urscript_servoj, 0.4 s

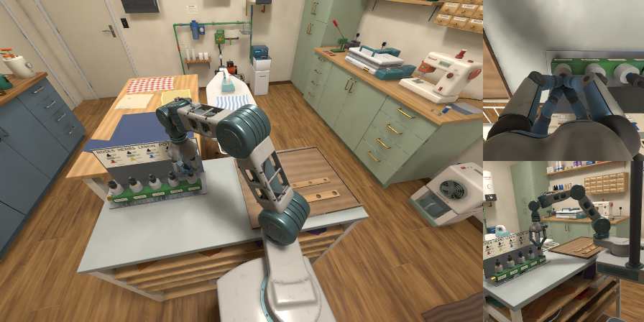R joints 9 -48 25 84 0 70 -4, 554 248 143, 1 1 -100, 73 69 1, 6, tips 0 -13 157, 12 0 158, 0 12 157, -13 0 158. Torso joints 591. Base. Head -13 46. Camera 18 145 704, 68 -16 -72, -23 -97 0
servoj([0.1497, -0.8413, 0.4381, 1.4698, 0.0020, 1.2251, -0.0669])
rq_move(245)
set_thumb([0.000, -0.013, 0.157])
set_index([0.012, 0.000, 0.158])
set_middle([0.000, 0.012, 0.157])
set_ring([-0.013, 0.000, 0.158])
set_torso([0.591])
set_base([0.000, 0.000, 0.0000])
set_head([-0.2284, 0.7991])

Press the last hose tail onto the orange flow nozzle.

servoj([0.1517, -0.8425, 0.4606, 1.4842, 0.0003, 1.1920, -0.0659])
rq_move(255)
set_thumb([0.000, -0.001, 0.151])
set_index([-0.008, -0.001, 0.146])
set_middle([-0.001, -0.005, 0.147])
set_ring([0.005, -0.001, 0.147])
set_base([0.000, 0.000, 0.0002])
